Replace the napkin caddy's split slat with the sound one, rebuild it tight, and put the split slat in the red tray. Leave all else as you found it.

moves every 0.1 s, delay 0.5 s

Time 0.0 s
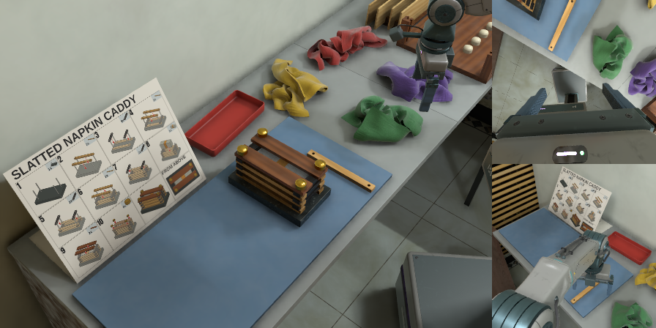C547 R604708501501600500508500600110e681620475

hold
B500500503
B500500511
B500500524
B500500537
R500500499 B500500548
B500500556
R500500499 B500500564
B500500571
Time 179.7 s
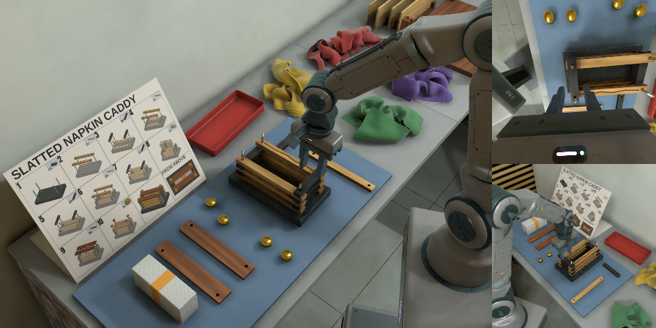C547 R539737465500600500422500563036e600623435

R500512499
hold
hold
hold
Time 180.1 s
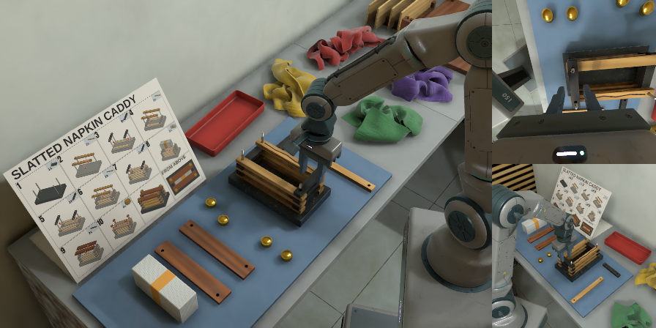C547 R539743465500600500422500563036e598624438

R500500500500500500464
hold
hold
hold
R500498500
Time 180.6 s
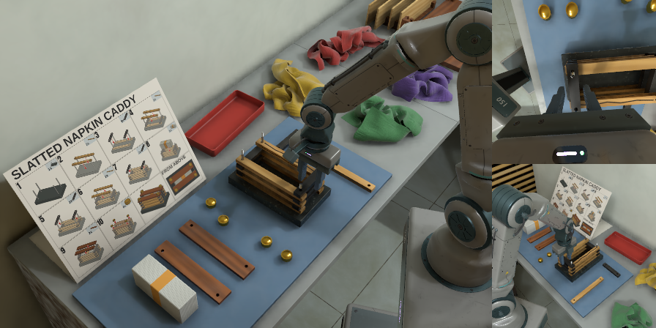C547 R539747465500600500422500563036e596625442

R500490500
R500479500
R500466500
R499459498
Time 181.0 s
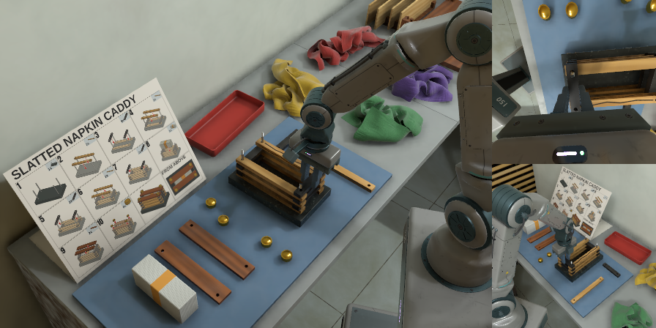C547 R539747465500600500422500563019e596625442

R492464484
R484477468
R478490457
R477499453500501500500
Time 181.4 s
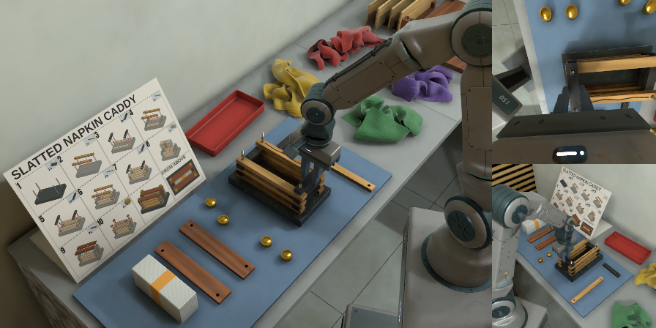C547 R539742465500600500422500563019e598624439

R477504452
R477507453
R477510453499501500500
R477514454
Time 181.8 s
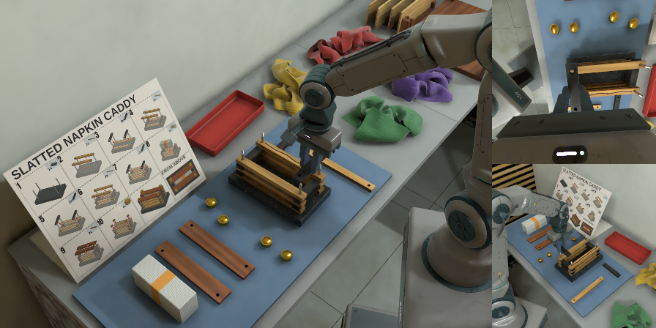C547 R534728456500600500422500563019e602621428

R478519455
R479524458
R482530462e462516508
R483536467499501500500
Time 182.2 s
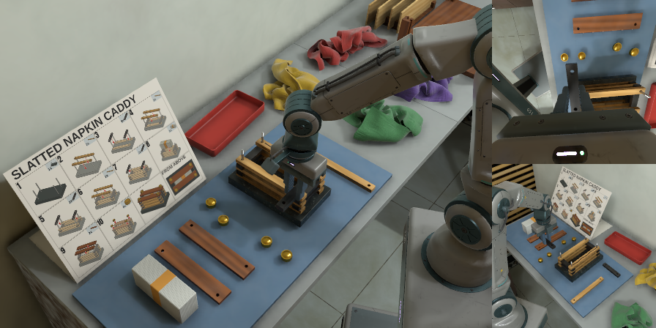C547 R526729439500600501423499564019e598622428

R487542474
R491546480
R495545487
R497541494500501501500
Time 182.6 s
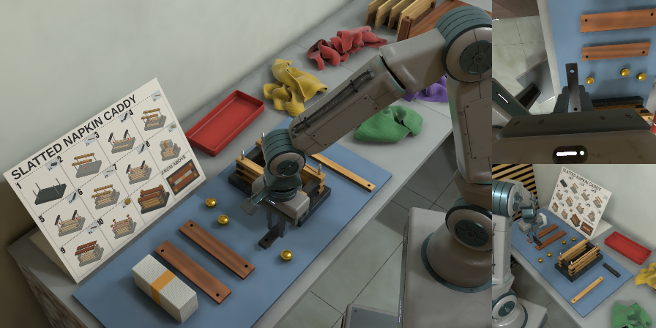C547 R516737420500600501424500565019e585626431

R499531498
R501520499
R501510500
hold
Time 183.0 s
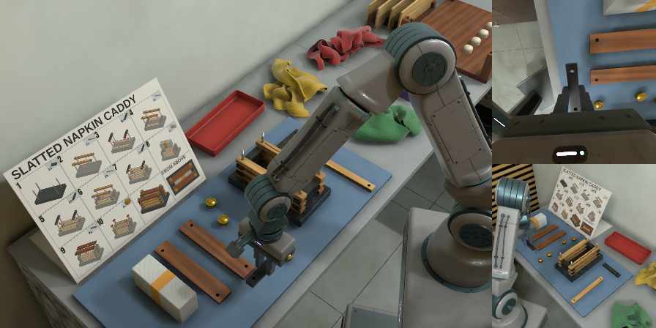C547 R510757408501600500424500565019e564637432

hold
R500501501500500500517
hold
hold
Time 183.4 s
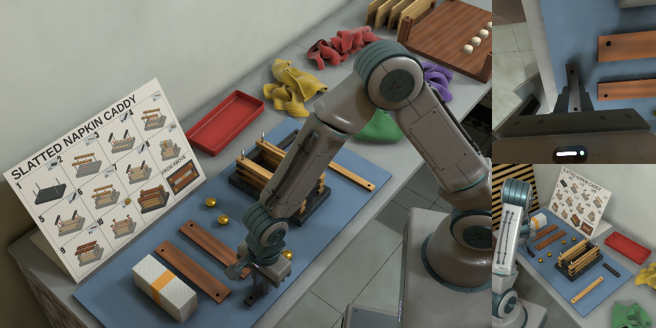C547 R509768407500600500425500566019e558641431

hold
R500493500500501500500
R500482501500504500500
R500469504500510500500
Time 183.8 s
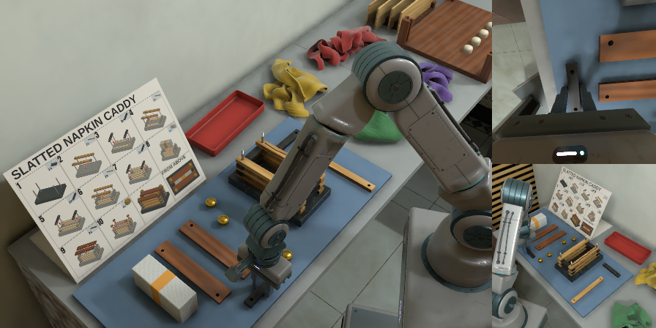C547 R509769407500600500425500566036e558641431

R502459510500517500500
R504456519500521500500
R507459528500523499500
R508465537500523499500
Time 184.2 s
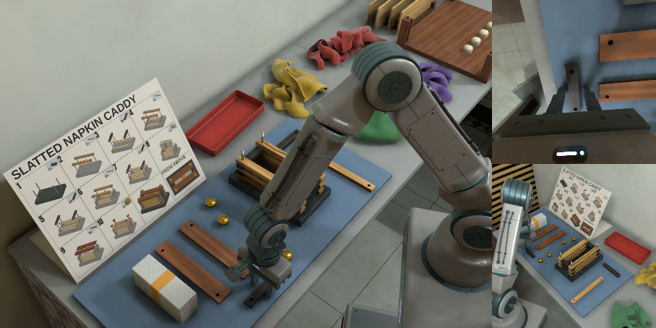C547 R509768407500600500425500566036e558641431

R509472543500524499500
R510477546500524500500
R511482548500523500500
R511486550500523500500
